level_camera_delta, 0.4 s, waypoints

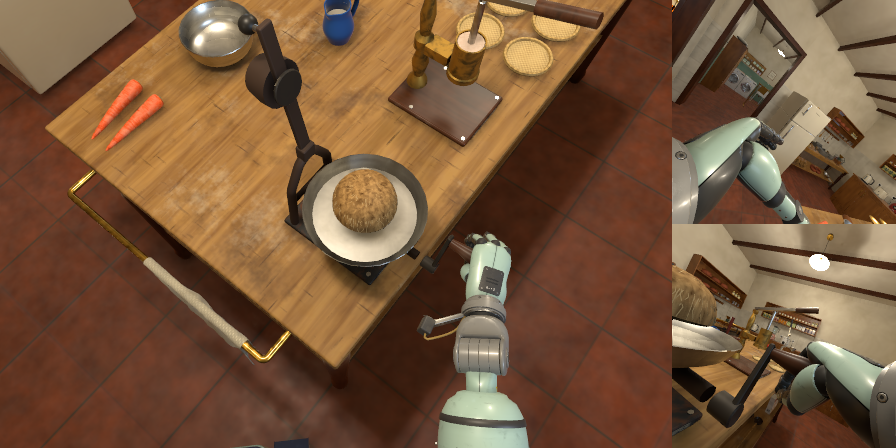R 211 854 340, 1 77 63, 34 -60 72, 0, tips 16 47 121, 21 55 126, 4 46 123, -12 47 122. L -826 589 97, 52 23 82, 83 10 -55, 96, tips 15 12 123, 21 -106 124, 4 -106 125, -13 -107 122. Camera 1785, -3 91 41, 100 3 0

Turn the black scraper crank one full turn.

R521548524501500498500t499493501i500498499m500503501r500502500 L501500500500500500500
